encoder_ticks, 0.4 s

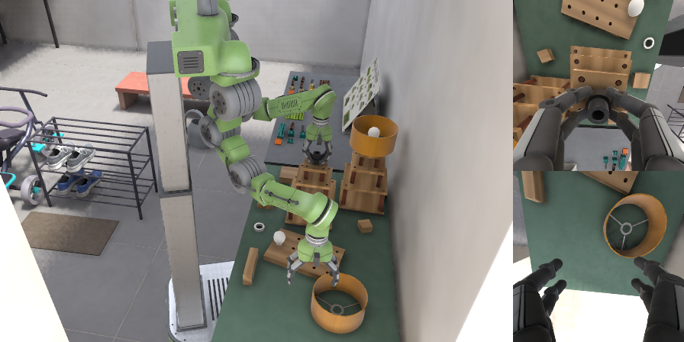R joints 62 -32 77 63 127 139 77, 251 -514 228, 0 0 -100, 98 -21 0, 104, tips 18 -60 147, 18 60 147, -18 60 146, -18 -60 147. L joints -32 -24 80 58 116 152 130, 409 -5 278, 0 0 -100, -95 31 0, 19, tips 18 17 147, 18 -17 147, -18 -19 147, -18 19 147. Torso joints 788. Base. Camera -65 -1324 1228, 15 79 -59, 98 -18 1
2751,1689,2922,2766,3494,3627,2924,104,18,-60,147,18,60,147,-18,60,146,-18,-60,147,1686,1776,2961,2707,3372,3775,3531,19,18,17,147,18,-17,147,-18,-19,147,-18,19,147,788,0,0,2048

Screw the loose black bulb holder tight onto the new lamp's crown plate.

2751,1689,2922,2766,3494,3627,2924,105,18,-61,146,18,60,147,-18,60,147,-18,-60,147,1689,1745,3021,2648,3437,3701,3153,0,18,-3,137,18,12,133,-18,9,133,-18,-9,133,788,0,0,2048
